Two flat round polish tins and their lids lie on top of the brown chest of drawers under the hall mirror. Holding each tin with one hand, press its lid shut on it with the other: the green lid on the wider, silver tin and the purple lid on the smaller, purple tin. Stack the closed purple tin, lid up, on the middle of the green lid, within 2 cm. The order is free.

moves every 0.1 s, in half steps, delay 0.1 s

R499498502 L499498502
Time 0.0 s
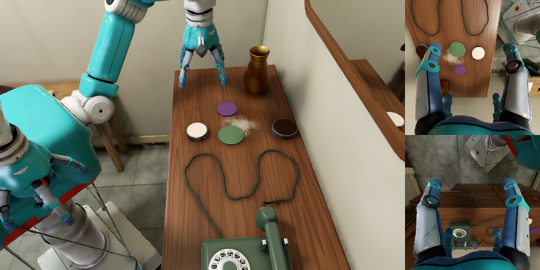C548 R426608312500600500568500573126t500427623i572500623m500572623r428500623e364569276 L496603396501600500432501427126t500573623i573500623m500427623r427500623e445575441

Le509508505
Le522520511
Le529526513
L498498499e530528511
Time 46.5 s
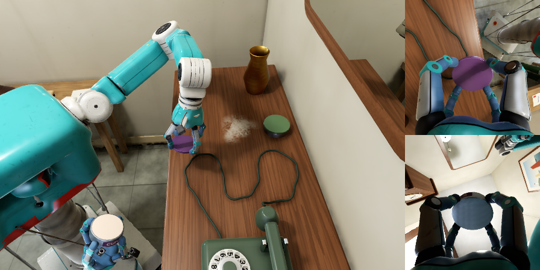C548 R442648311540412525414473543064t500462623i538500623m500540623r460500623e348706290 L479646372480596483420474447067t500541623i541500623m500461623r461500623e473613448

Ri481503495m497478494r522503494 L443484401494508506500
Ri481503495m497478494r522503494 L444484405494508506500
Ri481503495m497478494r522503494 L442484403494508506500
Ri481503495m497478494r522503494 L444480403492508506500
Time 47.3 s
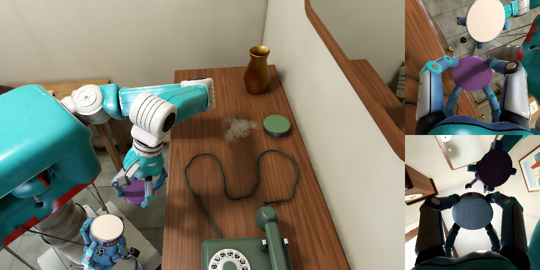C548 R442648311540412525414473543064t500462623i538500623m500540623r460500623e348706290 L456639329468592478417462460067t500541623i541500623m500461623r461500623e491627399

Ri481503495m497478494r522503494 L457490436494508506500i479499495m501521495r520499495
Ri481503495m497478494r522503494 L469500459494508506500i479499495m501521495r520499495
Ri481503495m497478494r522503494 L482506478494506506500i479499495m501521495r520499495
Ri481503495m497478494r522503494 L494508494494504505500i479499495m501521495r520499495
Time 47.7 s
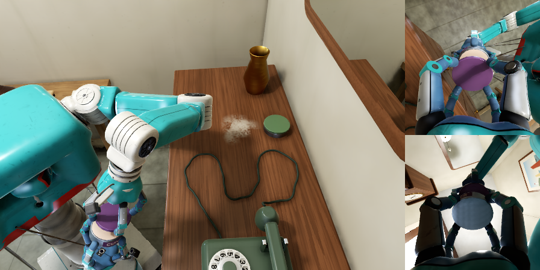C548 R442648311540412525414473543064t500462623i538500623m500540623r460500623e348706290 L447636315462589476417456467067t500541623i541500623m500461623r461500623e489627384

Ri481503495m497478494r522503494 Li479498495m501521495r520498495
Ri481503495m497478494r522503494 L497498501i479498495m501521495r520498495
Ri481503495m496478494r522503494 Li479498495m501521495r520498495
Ri481503495m496478494r522503494 Li479498495m501521495r520498495
Ri481503495m496478494r522503494 Li479498495m501521495r520498495
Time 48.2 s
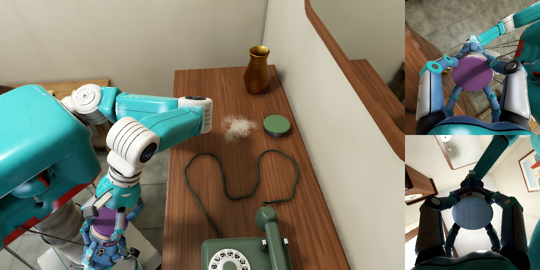C548 R442648311540412525414473543064t500462623i538500623m500540623r460500623e348706290 L446638313460588475417453469067t500541623i541500623m500461623r461500623e489629383

Ri481503495m496478494r522503494 Li479498495m501521495r520498495
Ri481503495m496478494r522503494 L496502501i479498495m501521495r520498495
Ri481503495m496478494r522503494 L490510497i479498495m501521495r520498495
Ri481503495m496478494r522503494 L489514496i479498495m501521495r520498495
Ri481503495m496478494r522503494 L490512497i479498495m501521495r520498495
Ri482503495m496478494r522503494 L494510498i479498495m501521495r520498495
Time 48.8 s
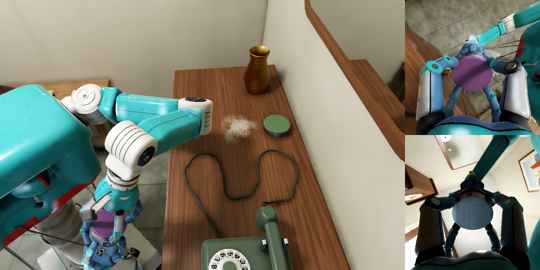C548 R442648311540412525414473543064t500462623i538500623m500540623r460500623e348706290 L445640313460588475417453469067t500541623i541500623m500461623r461500623e489630383

R499494502i482503495m496478494r522503494 L494508498i479498495m501520495r520498495
R501490503i481503495m496478494r521503494 L494508498i479498495m501520495r520498495
R503486505i481503496m496479495r521503495 L494510498i479498495m501520495r520498495
R502482507i481503496m496479495r521503495 L492510498i479498495m501521495r520498495
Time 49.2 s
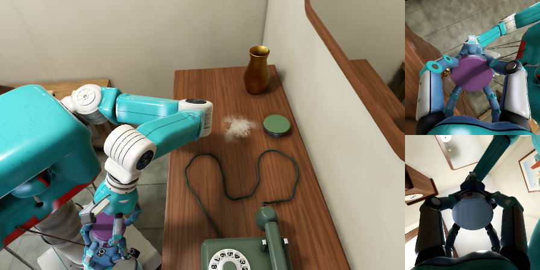C548 R442649311540412525414473543064t500462623i538500623m500540623r460500623e348706290 L444641312460588474417453469067t500541623i541500623m500461623r461500623e489631383

R504478508i482503496m496479495r521503495 L490512497i479498495m501521495r520498495
R504476508i482503496m496479495r521503495 Li479498496m501520495r521498495
Rt500514496i480500494 L492512500
R500484506 L494508500
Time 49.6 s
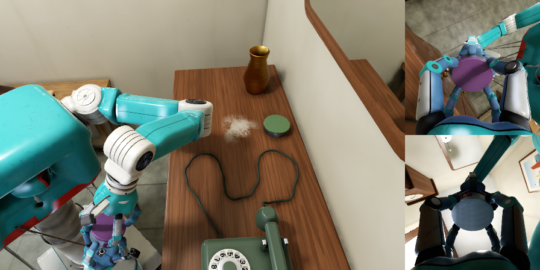C548 R442648310541412525414472543064t500462623i538500623m500540622r460500622e348706290 L444642312460588474417453469067t500541623i541500622m500461623r461500623e489631383

R498492506 L497500503
R497494503 L499494504
R497496501 L501490503
L503490503
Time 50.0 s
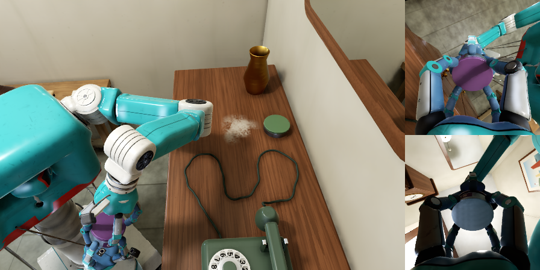C548 R442648311540412525414473543064t500462623i538500622m500540623r461500622e348706290 L444641312460588474417453469067t500541623i541500623m500461623r461500623e489631383

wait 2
Rt500513497i481500496m500480496r520500496
Rt500506499i490500499m500490499r510500499 L499496502
Rt500499500i499500500m500499500r500500501 L499498502
Rt500498500i501500500m500501500r499500500
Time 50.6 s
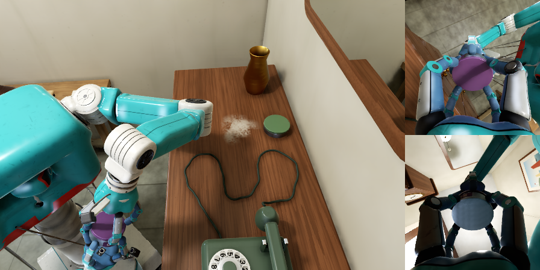C548 R442648311540412525414473543065t500462623i539500623m500541623r460500623e349706290 L444641313460588474417453469067t500541623i541500623m500461623r461500623e489631383

Rt500498500i502500500m500503500r497500500 L501496503
Rt500497500i503500500m500504500r496500500 L503488503
R497498501t500491500i509500500m500508500r492500500 L508478507
Rt500482500i518500500m500516500r484500500 L520468517
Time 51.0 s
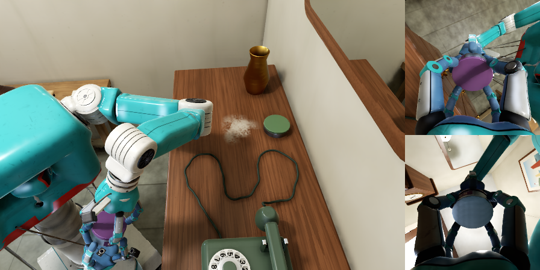C548 R442648311540412525414473543072t500458623i542500623m500544623r457500623e348706290 L445640313460588475417453469067t500541623i541500623m500461623r461500623e489630383

Ri516500500 L535468530501500498500
Rt500491500i510500500 L556486549503498497500
L572506564503494497500
L578520572506492495500
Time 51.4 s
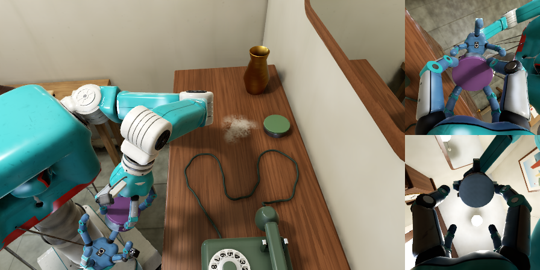C548 R441648311540412525414473543103t500442623i558500623m500558623r442500623e348706290 L454637321462589475417455467067t500541623i541500623m500461623r461500623e490628389

L577522574509492492500e502498589
L577516574509492492500e494474592
L579508575507490492500e489474589
L582500574507490492500e486480579
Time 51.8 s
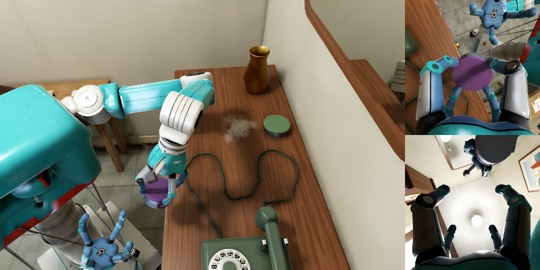C548 R441648311540412525414473543104t500442623i559500624m500559623r442500623e348706290 L472641337468592478417461460067t500541623i541500623m500461623r461500623e491627409

L582496574509492492500e483476570
L582496574508492494500e479466562
L581496575506490494500
L582496574507490492500
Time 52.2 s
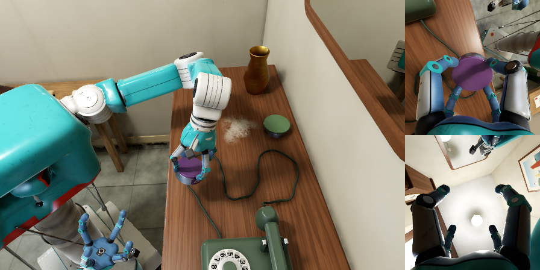C548 R441648311540412525414473543104t500442623i559500624m500559623r442500623e348706290 L489642353474595481418468452067t500541623i541500623m500461623r461500623e487621424

L582492574509490492500
L582494574509490492500
L582496574509492492500e487482521
L582496574509492492500e489480515
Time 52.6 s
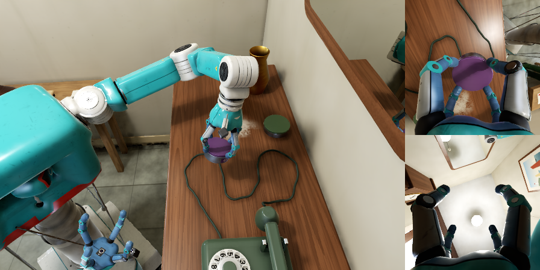C548 R441648311540412525414473543104t500442623i559500624m500559623r442500623e348706290 L508641368481597484420475445067t500541623i541500623m500461623r461500623e483619432

L580494573507490492500
L580496573507490492500
L582496574509492492500e500494494
L582494572509492490500e505488483
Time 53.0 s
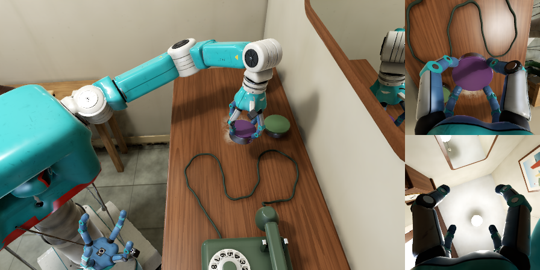C548 R441648311540412525414473543104t500442623i559500624m500559623r442500623e348706290 L526641385487598489423483438067t500541623i541500623m500461623r461500623e482616434

L582494572507490490500
L582496572507490492500
L581498569507492492500
L575516563509492490500
